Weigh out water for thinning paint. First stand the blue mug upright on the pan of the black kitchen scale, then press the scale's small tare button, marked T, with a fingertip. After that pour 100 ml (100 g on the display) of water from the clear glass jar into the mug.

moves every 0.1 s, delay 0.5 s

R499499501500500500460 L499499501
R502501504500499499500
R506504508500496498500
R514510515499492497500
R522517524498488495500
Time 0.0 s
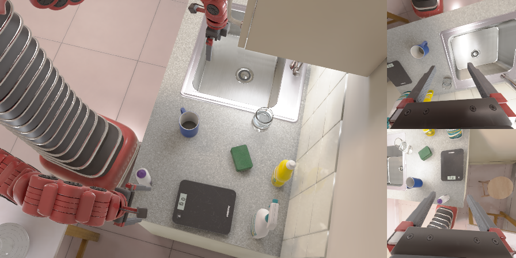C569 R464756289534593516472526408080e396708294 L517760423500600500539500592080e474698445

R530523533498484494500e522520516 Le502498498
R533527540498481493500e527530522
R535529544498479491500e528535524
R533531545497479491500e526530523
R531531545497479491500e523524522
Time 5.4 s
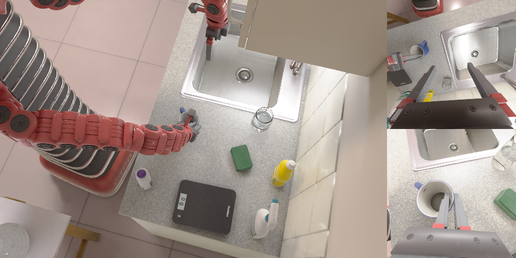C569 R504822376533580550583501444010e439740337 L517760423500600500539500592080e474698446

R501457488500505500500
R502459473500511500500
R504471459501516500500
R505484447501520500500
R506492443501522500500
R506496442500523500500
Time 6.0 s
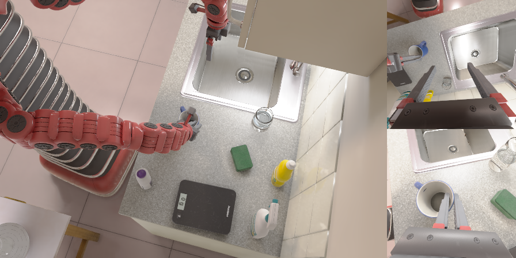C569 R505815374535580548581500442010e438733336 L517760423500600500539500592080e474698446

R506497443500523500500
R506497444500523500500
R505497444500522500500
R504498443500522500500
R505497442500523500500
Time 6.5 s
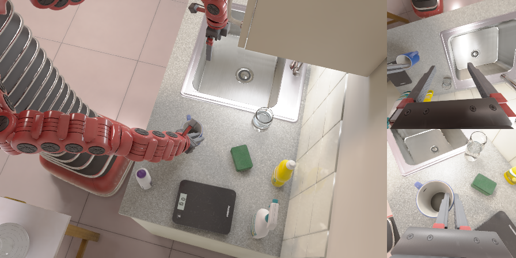C569 R507808354547580537562500422010e433725329 L517760423500600500539500592080e474698445

R504497443500523500500e504498486
R504498444500523500500e504500486
R504498443500523500500e506501485
R503498444500522500500e511498487
R503498445500522500500e517494490
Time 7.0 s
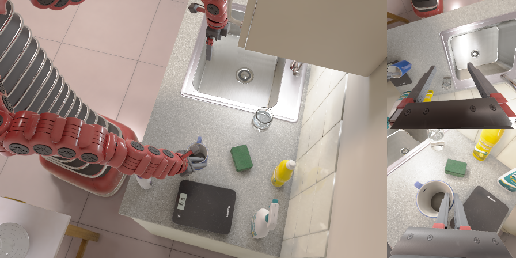C569 R510807329557580520533500405010e431722323 L517760423500600500539500592080e474698446

R503498447500521500500
R503503453500520500500
R501511459500518500500
R498518470500513501500
R496519482499508500500
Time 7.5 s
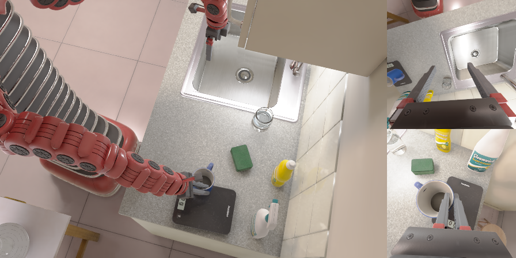C569 R512807304560580500500500400010e434721317 L517760423500600500539500592080e474698446

R496514492
hold
R498500500
hold
hold
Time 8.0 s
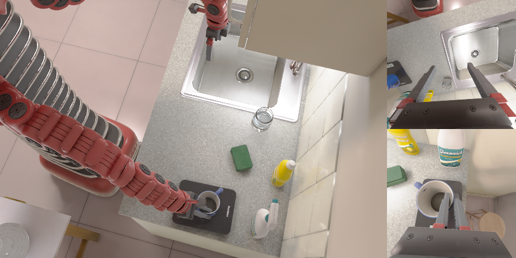C569 R514811288559580487477501403010e438723314 L517760423500600500539500592080e474698445

R498501500
R498504500501500500500
R498507501
R498507501
hold
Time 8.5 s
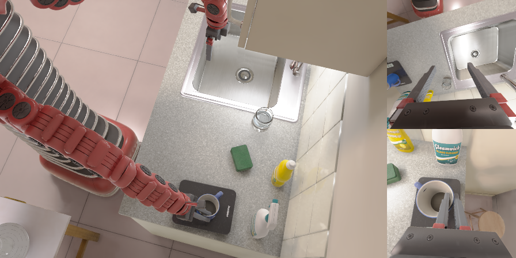C569 R514815287558580485476499403010e438727315 L517760423500600500539500592080e474698446

hold
R498499501
hold
hold
R498500501500500500524 L502502497499500498500
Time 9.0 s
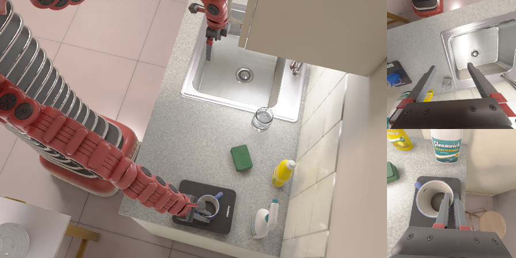C569 R514817287558580485475500403010e438730315 L517760423500600500539500592080e474698446

L506506494498499495500
L513512488497499490500
R498498501e501503501 L517516484496499487500e493528496
R497495501 L518515484495499487500
R495494501 L515511486495499489500
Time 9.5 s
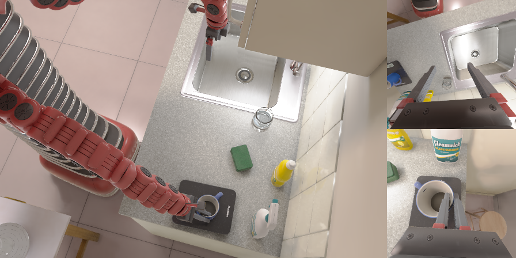C569 R514818287558580486475500403011e438731315 L517760422500600500539500592080e474698446

R494493501 L512509489496499490500
R493493502 L511507489497500491500
R493492501 L511507488497501491500
R492487503 L512507488497500491500
R488481504 L514510488496499489500e491560463
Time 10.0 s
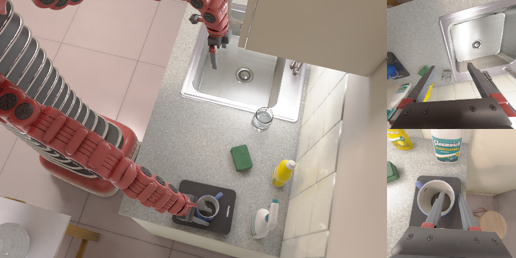C569 R513817287558580485475500403034e438730315 L524767416515599494538500592080e471707445

R482476505 L514514487495498489500e488567454
R479474503500499500466 L515518488495497488500e486562452
R480475499500498500500e479483498 L512522491496496489500e485549460
R479483501500496501500e472496494 L511517491497497490500e488534472
R480487504501494502500e470503490 L510511491498498491500e491523480
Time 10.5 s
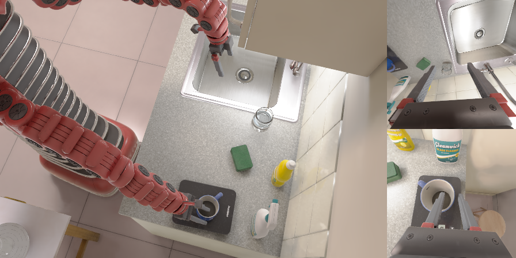C569 R511814288559580485475500403034e438726314 L529770412527596490538499592080e469711444

R480490506501493502500e471505488 L510509491498499492500e493521483
R482489505501493502500e474504487 L511509490498499491500e493520483
R481491504501489503500e475505482 L516511487496499488500e491527480
R478494503501484505500 L521517482495498484500e489536477
R476496502501480506500 L526523477494498481500e487546477
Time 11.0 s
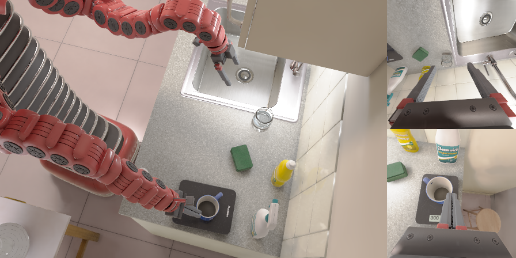C569 R503805289558580486479499402000e428717314 L536777406542589484535500594080e462734427

R475497500501480506500 L529524475493498479500e487548483
R479497500501482505500 L528523476493498479500
R483498501501486504500 L526521477493498480500
R489498501501491502500 L520517481494498483500
L515511486495499486500
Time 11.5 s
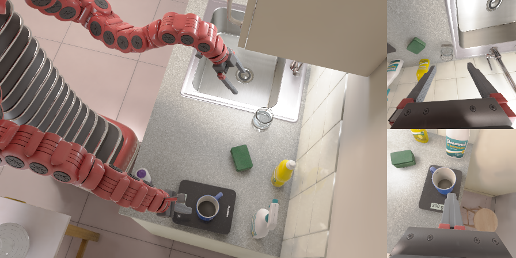C569 R495802291554584497496499400000e417719308 L544783399558579480534500594080e458747419

L509505492497499491500
hold
R499498501 L501501499499500498500
hold
hold
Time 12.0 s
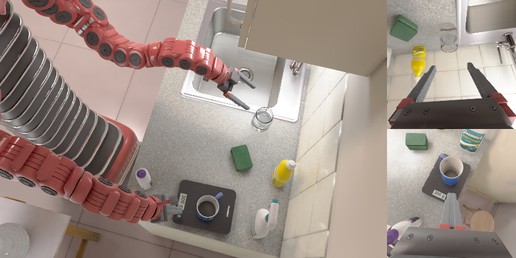C569 R488802291550586507515500401000e412720302 L555792390576560475531500595080e454762415

hold
hold
L499498501
R499499503 L498497502
hold
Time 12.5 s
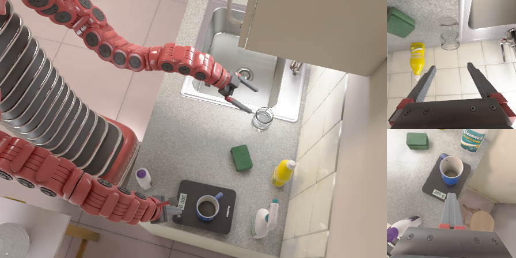C569 R488802290550586508515500401000e412720301 L556793388579556474531500595080e453764415

hold
R499498501
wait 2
R499500501 L499500501
R499506501e503509499 L499506501e502507502
R499515501e503518499 L499515501e502516502
R499524501e503526499 L499524501e502524502
R499529501e504529500 L499529501e502528502
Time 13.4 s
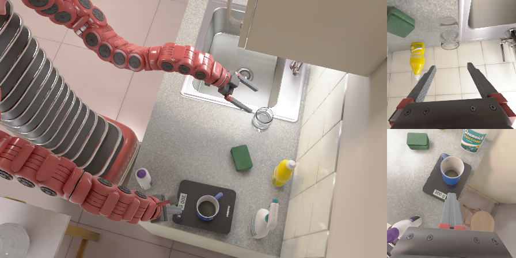C569 R488802291550587508515500401000e412720302 L556793389579556474531500595080e453764415

R499530501e504530500 L499530501e502529502
R499528501e503530500 L499529501e502529502
R500526501e503529500 L499527501e502528501
R499524501e503527500 L499524501e503526501
R499523501e503527500 L499524501e502525501
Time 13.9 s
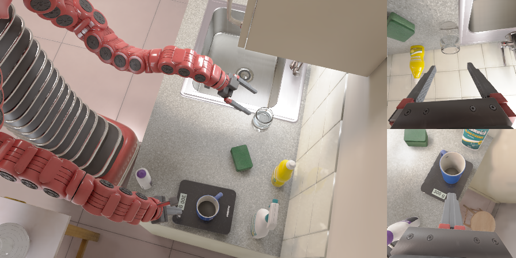C569 R488810291549587508515500401000e412728302 L556800389579556474531500595080e453771416

R499520501e501525500 L499520501e503524501
R499513501e501519500 L499514501e503518500
hold
hold
hold
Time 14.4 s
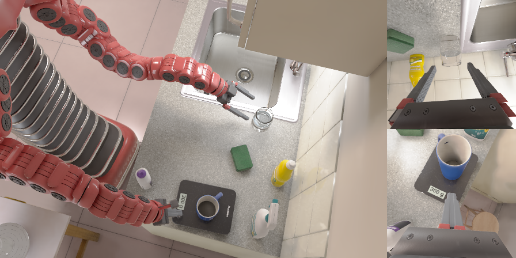C569 R488822291549587508515500401000e412740302 L556813389579556474531500595080e453783416

hold
hold
R500505500
R500511500
R500515500
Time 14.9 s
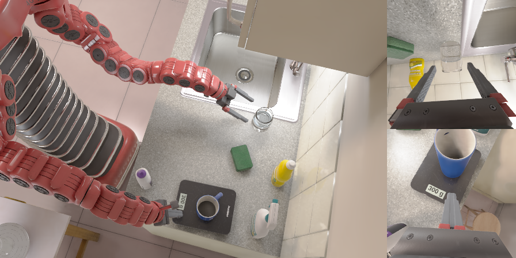C569 R488825291550586508515500401000e412744302 L556816389579556474531500595080e453787415

R500516500
R499514499
R499511501
R499506501
hold
hold
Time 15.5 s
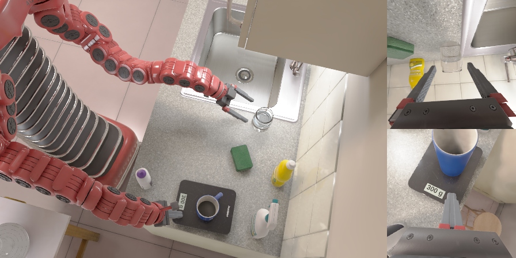C569 R489830291549587508515500401000e413747301 L556817389579556474531500595080e453787415

hold
hold
R499495501 L505503498
R498488500 L512508495
R496477495500501500500 L522515492
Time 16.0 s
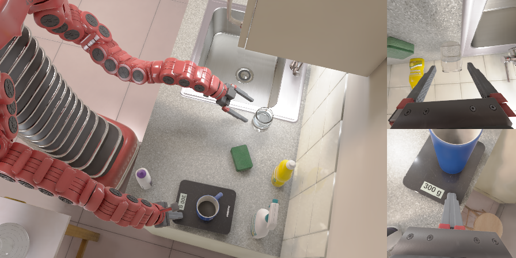C569 R489833290550586508515500401000e414749301 L555816389579556474531500595080e453787415

R492469487500503500500 L528520490
R485468474500505500500e484483488 L531523491
R479471461500507500500e481486481 L531523493
R474476454500508500500e479488478 L526517495
R472480452501509500500e479489477 L519511497
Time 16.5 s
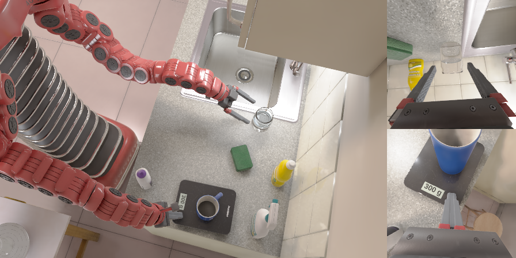C569 R488830290550587508515500401000e413746301 L560819387579556475531500595080e457787418

R474482455500509500500e481493479 L510504499
R477483461500508500500e483499480 L503500500499500500460
R482486471500506500500 L499499501500500500460
R487490480500504500500 L499499501500500500460
R492494489 L499499501500500500490
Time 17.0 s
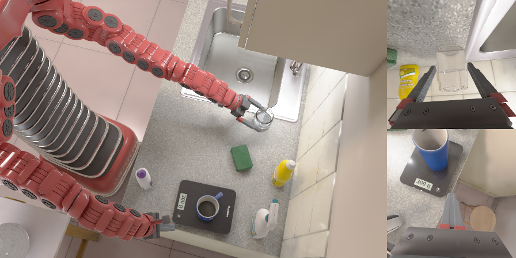C569 R480819274550587502505500400000e404740295 L572829383579556475531499595080e473779421

L499499501500500500490
L498499501500500500490
R499499501
hold
hold
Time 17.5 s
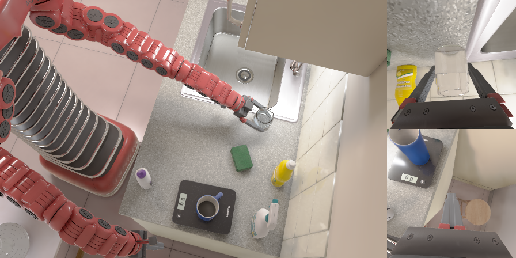C569 R473814262550587498496500400000e398739289 L573829383579556475531500595075e475777420

hold
L499499501
L499498501
L499493501
L498485501
L498472499
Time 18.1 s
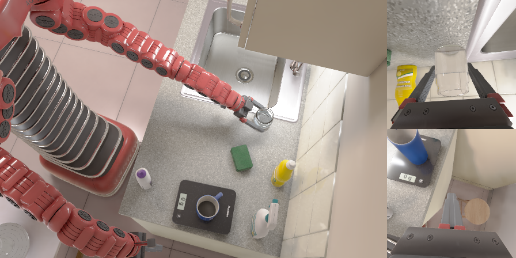C569 R472814261550587498496500400000e397738288 L573829383579556475531500595075e475777420

L495462496501502499500
L489455483503506498500
L483454468505511496500
L476462453507516495500e494476490
L472471444509519494500e495473487
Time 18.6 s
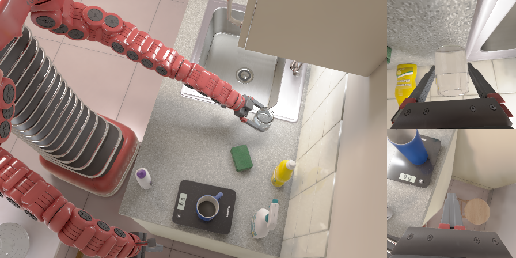C569 R473814261550587498496500400000e397738289 L574827383579556475530500595075e475776420

L470479440510520494500e497472483
L468483439510521494500e498469481
L469482439510521493500e501465478
L467483439510521494500
L468482440510520494500
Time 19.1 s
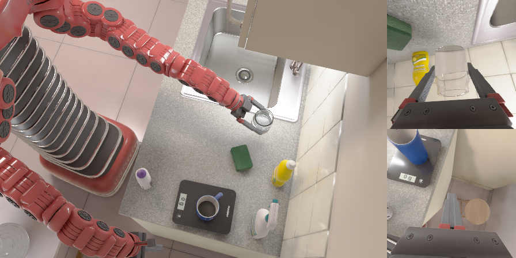C569 R472814261550587498496500400000e397738288 L566809369577554466545491589075e471768418

L468481440510520494500
L468483441510520494500
L467482440510521494500
L467483440510521493500
L467484442510520492500
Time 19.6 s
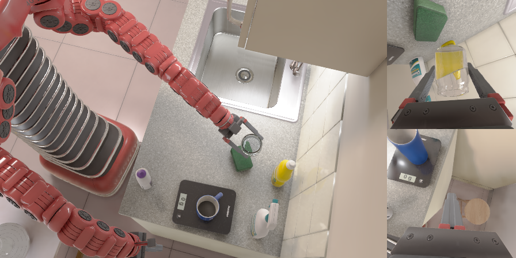C569 R472814261550587498496500400000e397738289 L554804344570554453566475571075e469757411

L467489447511517490500
L467494453511514489500
Re503501499 L471499464511510488500e482501467
L476502476510506488500e483509476
Re503502499 L483503487507503490500e485514484
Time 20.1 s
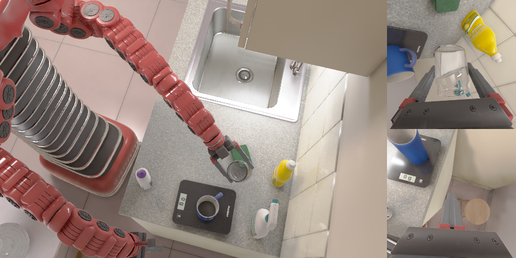C569 R472814261550587498496500400000e397738289 L540796316558556441581458540075e466749393

L488503494504501492500e489512491
L494501499e494506495
Le498502497
hold
hold
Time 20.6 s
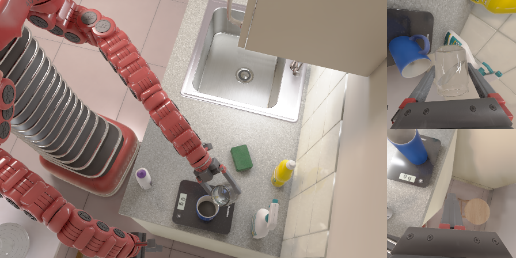C569 R472814261550587498496500400000e397738289 L528797300559556441577440520075e458750381

L498498502
hold
hold
hold
hold
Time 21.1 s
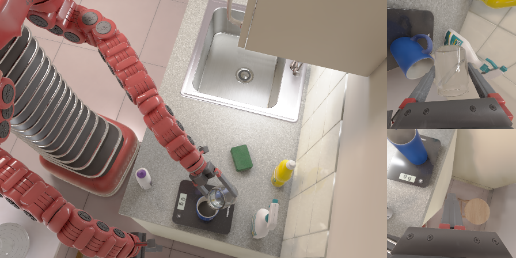C569 R472814261550587498496500400000e397738288 L527798299561554442575437519075e457752380

hold
hold
hold
hold
hold
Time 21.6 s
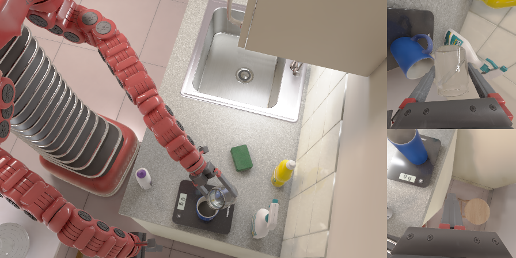C569 R472814261550587498496500400000e397738289 L527798299561554442575437519075e457752380

L497497502502500498500
L496497501503500496500
L495498501504500494500
L497499501505500492500
L499499502506500490500
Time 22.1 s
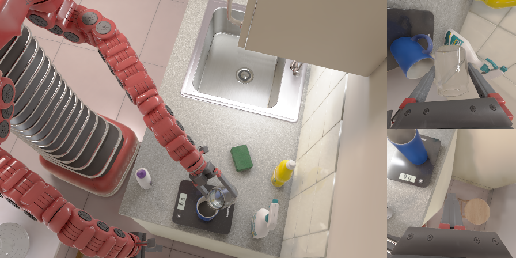C569 R472814261550587498496500400000e397738289 L527798299561554442575437519075e457752380

L501497503506500488500
L501497504507500487500
L499498503507500488500
L500496503506500489500
L500496503505500492500
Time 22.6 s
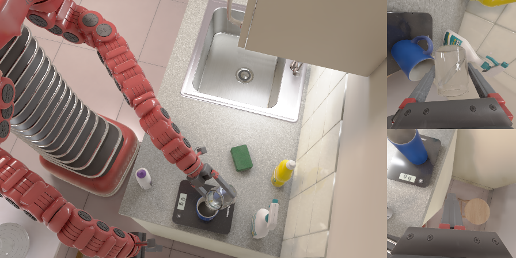C569 R472814261550587498496500400000e397738289 L526798299564553445570431515075e454755379

L499498503503500494500
L500497502502500496500
L500497502501500497500
L500496502501500497500
L499497502501500497500
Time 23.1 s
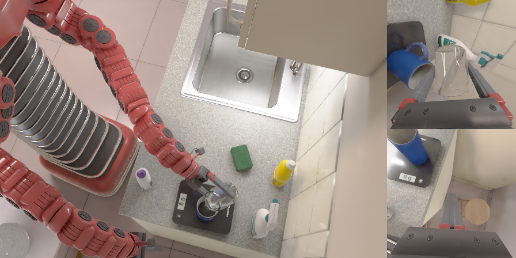C569 R472814261550587498496500400000e397738289 L527798300573546450557418507075e448764376

L499498502501500497500
L500498502502500497500
L500499503502500497500
L500499503502500497500
L499499503501500497500
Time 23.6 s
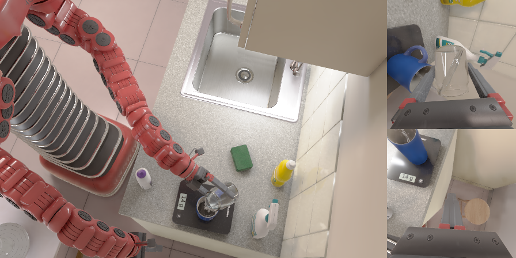C569 R472814261550587498496500400000e397738289 L527798300575544451552415505075e447766375

L499498502501500497500
L499498502501500497500
L499499502502500497500
L498499502502500497500
L498498502502500497500
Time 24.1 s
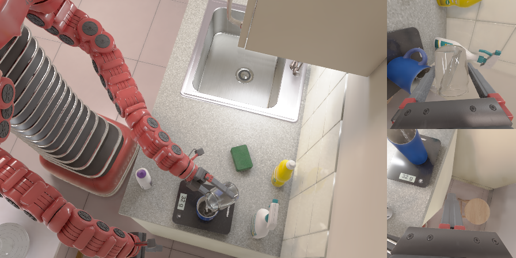C569 R472814261550587498496500400000e397738289 L527798300577542452549413503075e446768375

L498497501501500497500
L499497502501500497500
L499497502501500497500
L499497502502500497500
L499496502502500497500
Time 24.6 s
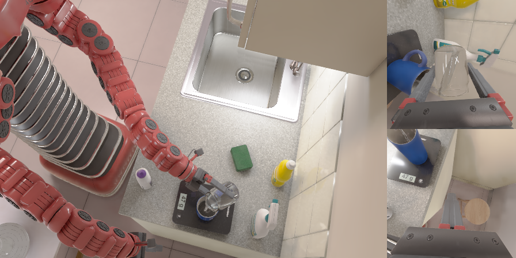C569 R472814261550587498496500400000e397738289 L528798300579540453545411501075e445770374

L499496502502500497500
L499496502502500497500
L499496502501500497500
L499497502501500497500
L498497502500500499500
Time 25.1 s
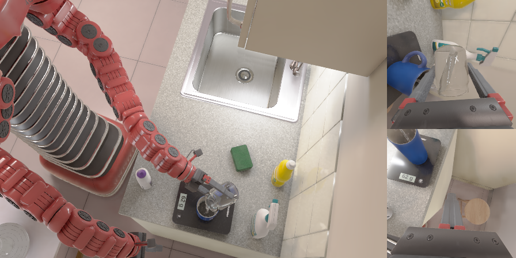C569 R472814261550587498496500400000e397738289 L527798300580537454541409498075e443772373

L498497501499500501500
L499498501497500504500
L500499502496500505500
L500499503497500504500
L499499503498500503500
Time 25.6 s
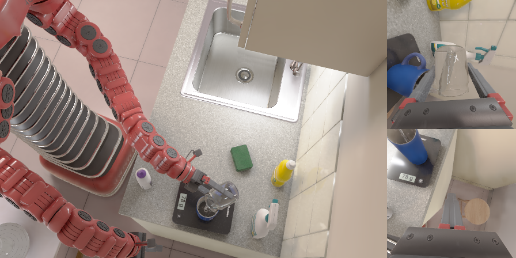C569 R472814261550587498496500400000e397738289 L527798300582536455538408496075e442773372

hold
hold
hold
hold
hold
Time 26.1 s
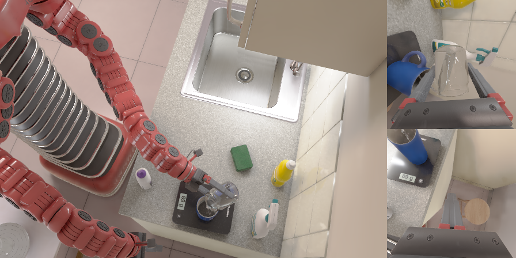C569 R472814261550587498496500400000e397738289 L527798300580538453543410500075e444771373

hold
L499498503
hold
hold
hold
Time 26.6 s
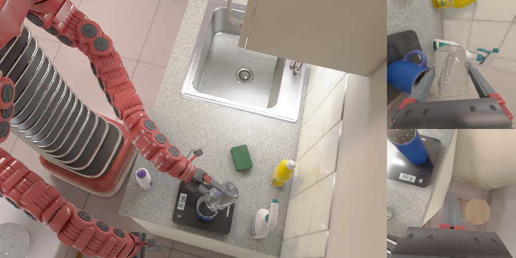C569 R472814261550587498496500400000e397738289 L527798300579539453544410500075e444771374

hold
hold
hold
hold
hold
